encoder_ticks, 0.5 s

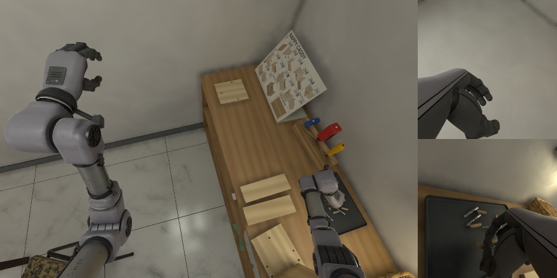R joints 7 20 53 -14 -77 119, 326 -559 798, 0 1 -100, -49 -87 -1, 0, tips 16 37 108, 21 54 109, 5 45 65, -12 41 57, -27 39 53. L joints 23 8 131 6 -69 0, 582 294 1358, 74 4 -67, -67 9 -73, 36, tips 15 -21 124, 23 -72 125, 5 -72 125, -13 -72 122, -34 -73 110. Torso joints 626. Base. Head 0 66. Camera 220 0 1716, 41 0 -91, 0 -100 0
2124,2271,2655,1891,1170,3407,0,16,37,108,21,54,109,5,45,65,-12,41,57,-27,39,53,2310,2145,3534,2112,1265,2048,36,15,-21,124,23,-72,125,5,-72,125,-13,-72,122,-34,-73,110,626,0,0,2048,2048,2798

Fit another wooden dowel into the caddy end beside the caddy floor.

2096,2286,2738,1912,1114,3394,0,17,41,107,21,49,107,5,45,65,-11,41,57,-27,39,52,2310,2144,3534,2111,1265,2048,35,15,-21,124,22,-72,125,5,-72,125,-13,-72,122,-34,-73,110,626,0,0,2048,2047,2798
